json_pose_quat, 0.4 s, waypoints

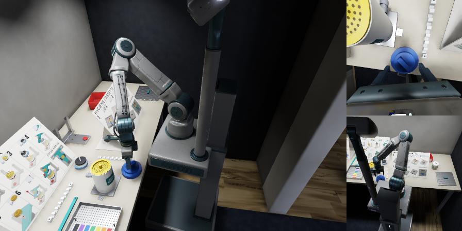R 253 249 87, 3 1 -100, 39 -92 0, 78. Base. Camera -132 837 879, 21 -77 -61, -96 -28 1
{"arm": {"position": [0.253, 0.249, 0.087], "rotation": [0.003, -0.980, -0.198, -0.015], "gripper": 0.078}, "base": [0.000, 0.000, 0.000]}

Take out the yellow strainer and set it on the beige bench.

{"arm": {"position": [0.273, 0.280, 0.171], "rotation": [0.031, -0.967, -0.228, -0.106], "gripper": 0.054}}
